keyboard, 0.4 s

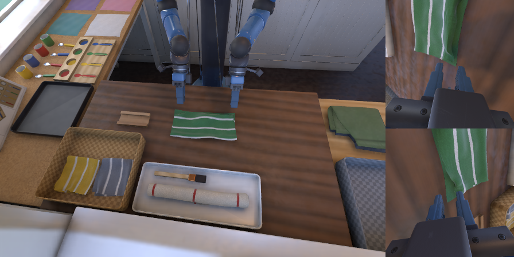R -96 669 521, -6 82 -57, -12 -57 -81, 25. L 136 669 490, -6 81 -58, 11 58 81, 25. Base. Camera 1540, -6 87 49, 100 6 0

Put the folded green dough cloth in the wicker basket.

R> a4 r19 s1 i5 z7 L> d4 r19 i5 z2
